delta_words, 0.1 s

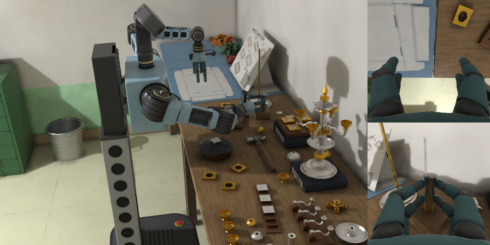R 320 880 1943, 80 0 60, 60 0 -80, 15, tips 19 -13 130, 19 18 130, -19 16 131, -19 -14 131. L 33 822 2184, 0 100 0, 12 0 -99, 112, tips 19 66 131, 19 -66 131, -19 -66 131, -19 66 131. Base. Camera 967, -3 45 89, 100 6 0

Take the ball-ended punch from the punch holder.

R up 14 close 15t500529482i500456469m500456467r500542468 L right 5 down 1 near 13 tipnear 1 cw 1 close 11t500488500i500512500m500512500r500488500 B500500500
